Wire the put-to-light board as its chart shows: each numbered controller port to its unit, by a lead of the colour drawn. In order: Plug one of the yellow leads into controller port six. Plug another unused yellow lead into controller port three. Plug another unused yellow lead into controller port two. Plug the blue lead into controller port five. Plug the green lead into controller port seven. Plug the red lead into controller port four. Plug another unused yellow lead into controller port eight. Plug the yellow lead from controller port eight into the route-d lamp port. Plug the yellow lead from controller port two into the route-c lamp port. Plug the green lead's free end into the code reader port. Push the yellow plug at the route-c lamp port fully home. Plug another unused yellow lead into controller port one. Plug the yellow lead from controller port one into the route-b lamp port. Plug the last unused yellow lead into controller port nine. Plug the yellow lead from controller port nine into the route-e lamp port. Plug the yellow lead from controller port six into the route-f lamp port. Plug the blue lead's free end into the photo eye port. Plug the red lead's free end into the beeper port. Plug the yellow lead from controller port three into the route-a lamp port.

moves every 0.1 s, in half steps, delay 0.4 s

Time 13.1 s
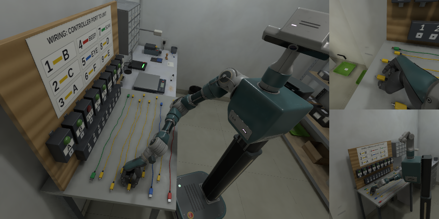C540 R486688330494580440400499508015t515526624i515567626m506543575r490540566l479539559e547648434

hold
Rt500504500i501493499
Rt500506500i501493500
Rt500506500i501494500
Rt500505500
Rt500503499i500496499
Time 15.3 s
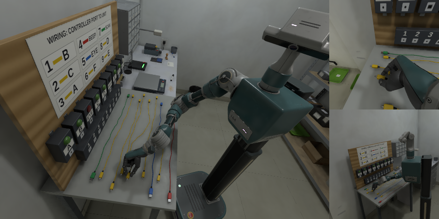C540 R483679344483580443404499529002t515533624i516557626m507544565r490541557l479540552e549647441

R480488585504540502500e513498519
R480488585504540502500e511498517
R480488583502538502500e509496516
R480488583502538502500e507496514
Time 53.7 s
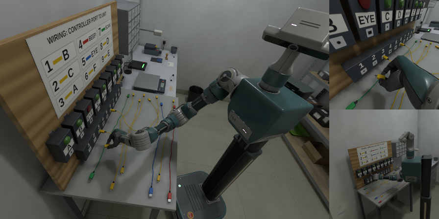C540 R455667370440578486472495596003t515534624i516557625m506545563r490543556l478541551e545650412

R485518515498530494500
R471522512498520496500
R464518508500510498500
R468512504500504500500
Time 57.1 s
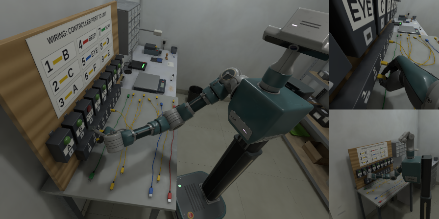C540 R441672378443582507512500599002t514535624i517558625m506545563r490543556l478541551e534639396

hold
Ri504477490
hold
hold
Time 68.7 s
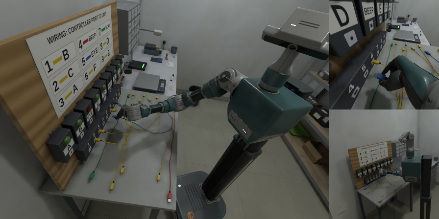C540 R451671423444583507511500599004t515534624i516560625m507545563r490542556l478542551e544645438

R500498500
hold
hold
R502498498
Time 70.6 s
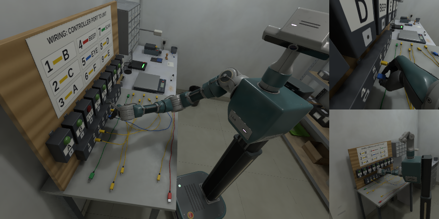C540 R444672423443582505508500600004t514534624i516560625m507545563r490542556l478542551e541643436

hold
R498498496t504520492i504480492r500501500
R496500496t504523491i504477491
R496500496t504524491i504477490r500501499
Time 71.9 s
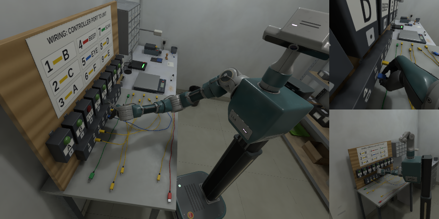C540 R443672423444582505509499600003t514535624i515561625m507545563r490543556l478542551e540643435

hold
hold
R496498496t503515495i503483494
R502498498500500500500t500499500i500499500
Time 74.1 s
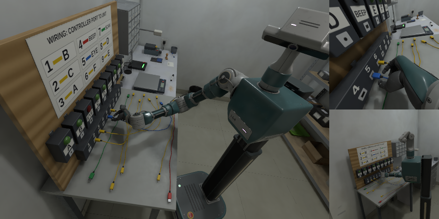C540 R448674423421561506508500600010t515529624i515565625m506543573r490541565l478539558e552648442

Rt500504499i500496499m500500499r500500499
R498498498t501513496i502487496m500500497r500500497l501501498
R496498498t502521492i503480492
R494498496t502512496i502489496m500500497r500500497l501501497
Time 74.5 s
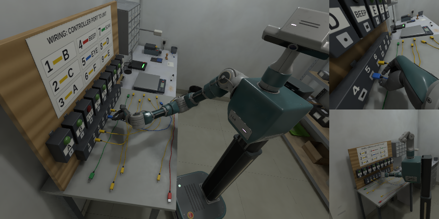C540 R448673423421561506508500600003t515534624i516560625m506543575r490541566l478539560e552648442

R490496497t502514495i502487495m500500497r500500497l501500497
Rt502515495i503486494m500500497
Rt503516494i503484493m500500497r500500497l500500498
Rt503517494i503483493m500500497r500500497l500500498
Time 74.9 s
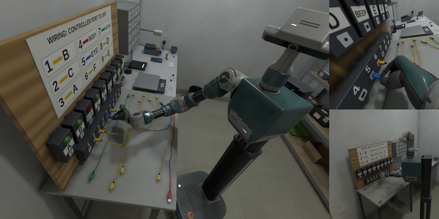C540 R448673423421561506508500600000t515538624i516555625m506543572r490541564l479540558e551648441

Rt503517493m500500497l500500498
Rm500500497r500501497l500501498
Rt503516494m500500497l500501498
Rt503518493i503481492
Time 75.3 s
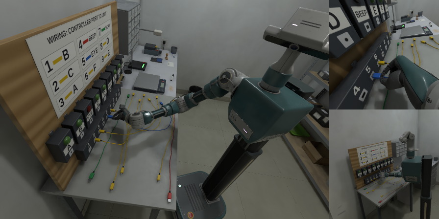C540 R448673423422562506508500600000t514539623i516556625m506544568r490541561l479540555e551648441

R490498497t504524489i505474488m500501498r500501499l500501499
R486498495t504525488i505473487r500501499l500501499
R486498493t504526488
R488498493m500501499r499501499
R486498493t504526488i505473486
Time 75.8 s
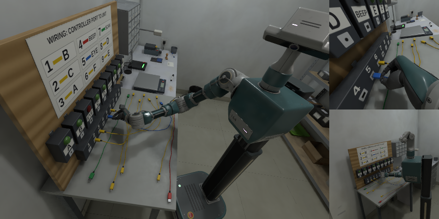C540 R447673423422562506508500600000t514540623i516556625m507544564r490541557l478541552e551648441

R484498493
hold
R484498493
hold
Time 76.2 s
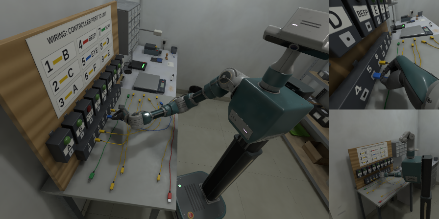C540 R447673422422562507509500600000t514540623i516556625m507545563r490542556l478542551e550648440

hold
R492498496500498502500t504522490i505476489m500499501
R502498500500500500500t502508496i502490495m500499504r500500503l501499503e501496510
R502498500t501490501i499507500m500498508r501498508l501498507
Rt501484501i499513500m500499509r500499506l501498505
Rt501482501i499515501r500499503
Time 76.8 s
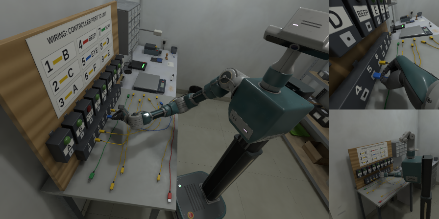C540 R447673422422562507509500600000t514540623i516556625m507546563r489543556l478542551e550648439

R504494500t500488501i499514501m500499503r500500502l500500502
R516482499t500496500i500505500m499500502
R528468499t500501500i500499500r500500502
R540452502500496496500t500502500r500500502l500500501
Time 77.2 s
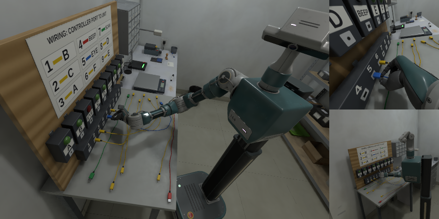C540 R446673422422562507509500600009t515530624i515564625m507543571r490541563l479540557e550648440

R545446512501492490500
R539458526501486480500r500499501
R528476537503480474500l501500501e511470561
R520488541500476470500e509464566
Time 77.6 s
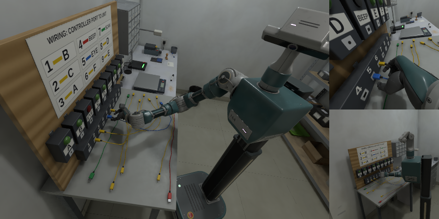C540 R450669422422562507509500600019t515523624i515572625m506543574r490541564l478540558e552647443

R518490541496476470500
R518490539494476470500
R518490537492474470500
R516490537490474470500
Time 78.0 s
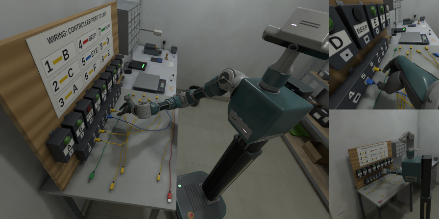C540 R457662428431573500497498600018t515524624i515570625m506543574r490540566l479539559e555642455

R516490535489474473500
R516492535489472475500
R516492537489472475500
R514492537489472477500
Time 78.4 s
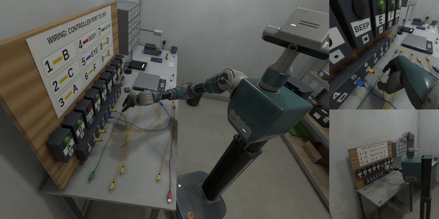C540 R461661436450585485480505598018t515524624i515570625m506543574r490540566l479539560e558635466

R512492537489470479500e512454537
R510494540489468479500e510454536
R508494544491466480500
R506498544495464484500
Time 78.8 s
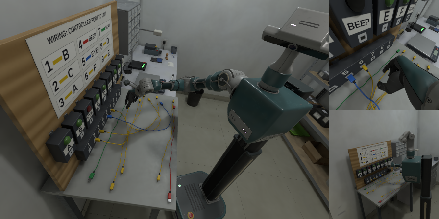C540 R464660443470591470464518591018t515524624i515570625m506543574r490540566l479539560e561627475

R506500546499464488500
R506504546504464492500
R504506546510464495500
R502510542516464499500
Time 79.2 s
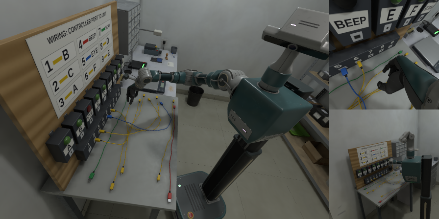C540 R467660451492591459447530579018t515524624i515570625m506543574r490540566l479539560e562618481

R502510540522468503500
R502512536526470507500
R502510534528474509500
R500512532530476508500
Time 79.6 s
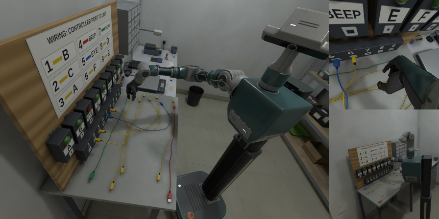C540 R467661461506593463430531565018t515524624i515570625m506543574r490540566l479539560e564613484

R498512530530478508500
R495512526532480508500
R493512526534482508500
R491512524534482508500
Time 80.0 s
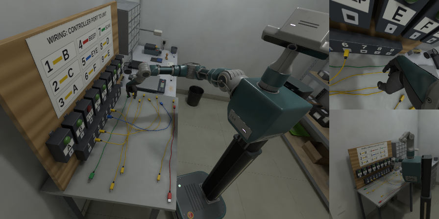C540 R467663468509598480418519555018t515524624i515570625m506543574r490540566l479539560e565611486

R489512525534482506500
R487512525536484506500
R485514525536486504500
R485514525536486504500
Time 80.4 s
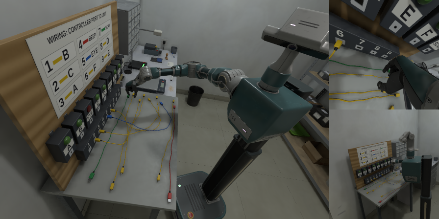C540 R465666476504600507410500543018t515524624i515570625m506543574r490540566l479539560e566609487

R485514527536484502500
R486514529536484500500
R486512531536484496500
R486514531534484494500
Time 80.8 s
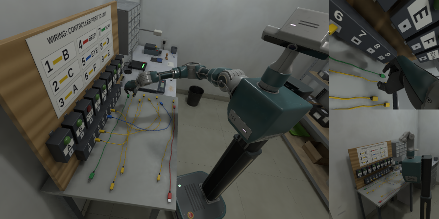C540 R462669483499595531406488531018t515524624i515570625m506543574r490540566l479539560e565611485

R484514535534482490500
R486516535529482486500
R489516529525482485500
R495510516516488491500
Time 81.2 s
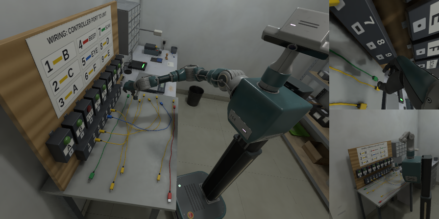C540 R458672490495584554403483517018t515524624i515570625m506543574r490540566l479539560e563615483

hold
hold
hold
hold
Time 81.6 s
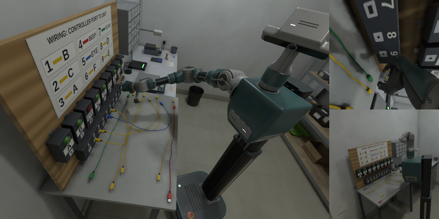C540 R455675497495572569400491502018t515524624i515570625m506543574r490540566l479539560e560616481

R502510500504496494500
R502520500509492489500
R502522498509492489500
R502514498508494494500
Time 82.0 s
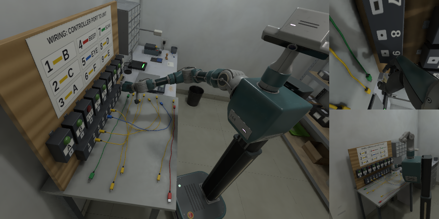C540 R455675497494572569400491501018t515524624i515570625m506543574r490540566l479539560e560616481

R502508498504496496500
R504504498502496498500
R504500500502498500500
hold
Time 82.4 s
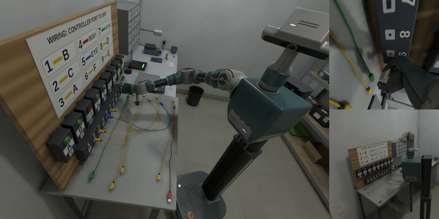C540 R455679497495568573400498496018t515524624i515570625m506543574r490540566l479539560e559618480

R502498498
hold
hold
hold
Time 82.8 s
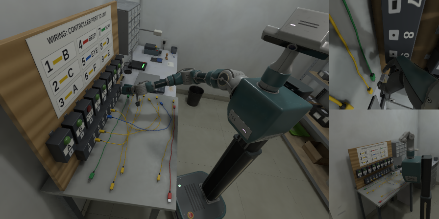C540 R455680497495567574400499494018t515524624i515570625m506543574r490540566l479539560e559618480

hold
R500508508500508500500
R499520518500514498500
R497530522500518498500
R499530520500518500500
R501526512
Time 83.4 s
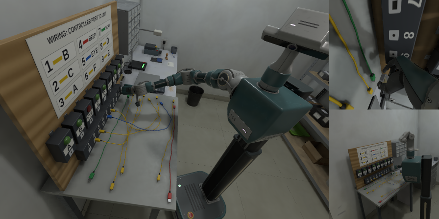C540 R455680498496567574400499496018t515524624i515570625m506543574r490540566l479539560e558619479

R502518504
R502510500
R502508498
R502504498
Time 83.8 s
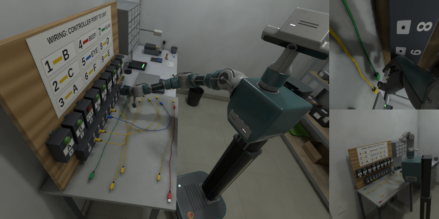C540 R454687502505567574400500507018t515524624i515570625m506543574r490540566l479539560e555624473

R502502498
hold
hold
hold
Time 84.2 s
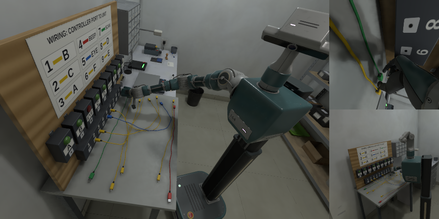C540 R454689502505567574400500507018t515524624i515570625m506543574r490540566l479539560e554626472

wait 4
Rt500505500i500496500
hold
Rt500505500i500495500
Rt500504500i500495500
Rt500504500i500495500
Rt500504500i500495500
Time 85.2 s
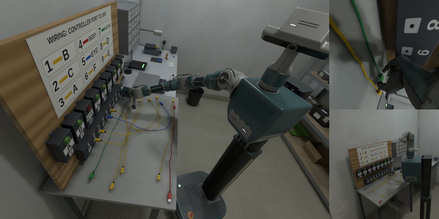C540 R454689502505567574400500507015t515526624i515569625m506543574r490540566l479539560e554626472

Rt499504500i500495500
Rt499504500i500495500
Rt500503499i500496499
Rt501509497i501491497m500500498r500500498l500500498
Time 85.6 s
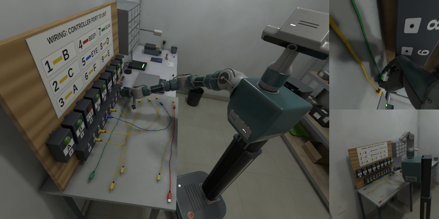C540 R454689502505567574400500507007t516531624i516563626m506543574r490540566l479539560e554626472

Rt502514495i502486495m501500497r500500497
Rl500500497
Rt502515495i503486495m500500497r500500497
Rm500500497r500500497l501501498
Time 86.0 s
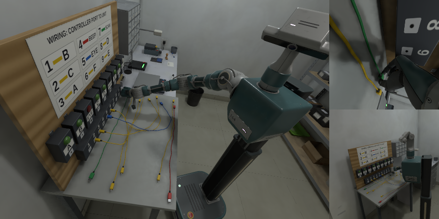C540 R454689502505567574400500507005t515532625i515561626m506544574r490540566l479539560e554626472

R510494497m500500497l501501498
R524488497m500500497r500500497l501501498
R534474496500498500500
R536454492500494498500m500500497r500501497l500500498e526454543
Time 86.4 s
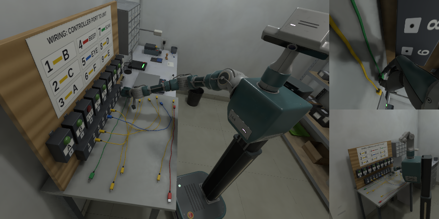C540 R454689502505567574400500507003t515534624i516560626m507544571r490540563l479540557e554626472

R527448483500484496500e522442545
R520460471500474492500m500500497r500501498l500500498
R514476465499466488500
R510482465499464484500
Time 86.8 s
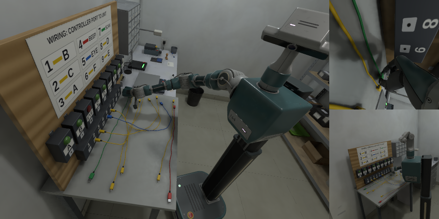C540 R458686502504567574400500506003t515534624i517560626m506544567r490540559l479541554e559621478

R510484467499464482500m500501498r499501499l500501499
R510486467497464482500
R510486469497464482500
R511486471497466482500t502514496r500501499
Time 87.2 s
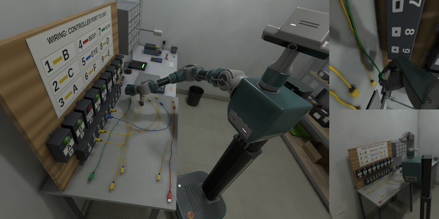C540 R461679497495567574401504490003t515534624i517560626m507544564r490541557l479541552e562612484

R511486471495466482500
R508486470493466482500
R508484470493466482500
R508484468493466482500
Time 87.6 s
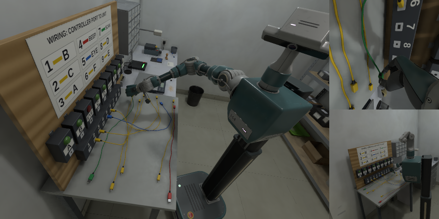C540 R462676490484569570409518462004t515534624i517560626m507545563r490542557l478542552e563599489

R508484468491464484500
R508484466491464486500
R506482464489464489500
R504480458488464493500t503514496i501486495r500501500
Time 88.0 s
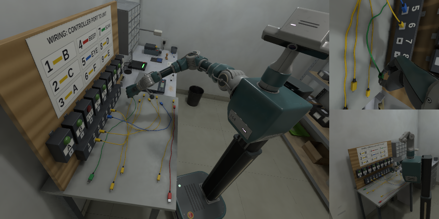C540 R463674484477574563424526441004t516534624i517560626m507545563r490542556l478542551e562591490

R500480454484464501500
R497480450482464509500
R495480450485466515500
R493480450485468521500
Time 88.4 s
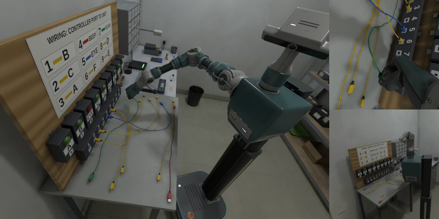C540 R464671476469580551444528422004t516534624i517560626m507545563r490542556l478542551e562587490

R493486450485470523500
R493490452487472525500
R494500454491472526500
R490510456493472524500
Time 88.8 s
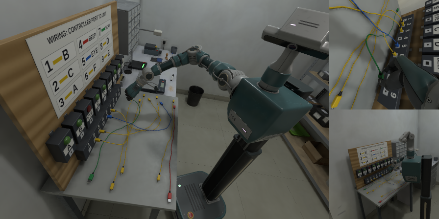C540 R462667467455582536461518410004t517533625i516560625m507545562r490543556l478542551e562585491

R480520467495474520500
R467524482497482514500
R462524492499490510500
R468516496t500515495
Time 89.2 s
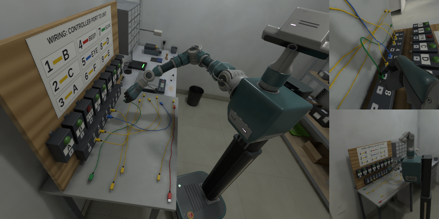C540 R460666457435574516480504402004t517533625i516560625m507545562r490543556l478542551e563588490

R480510497
R490502499500500500500
R496500500
R498498500
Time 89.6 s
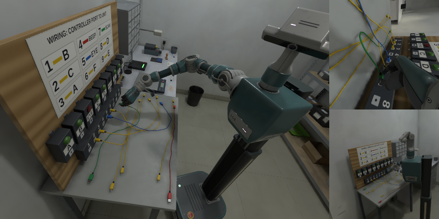C540 R453671453427568507491501400004t517533625i516560625m507545562r490543556l478542551e561603487

hold
R500500498
hold
hold
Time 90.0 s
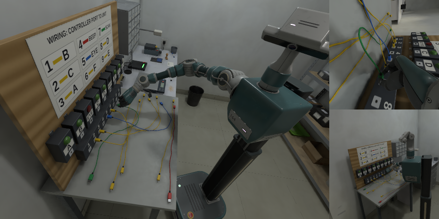C540 R450672453427568507491501400004t516534624i516560625m507545562r490543556l478542551e560605486

hold
R496496500
R490496501
R486498499
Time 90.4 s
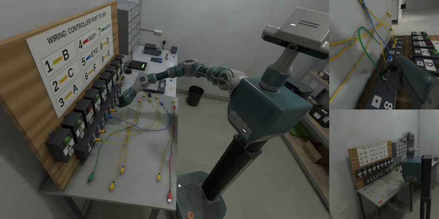C540 R450672453427568507491501400004t516534624i516560625m507545562r490543556l478542551e560606485

R486498501
R488498501
R492498500
R494498500
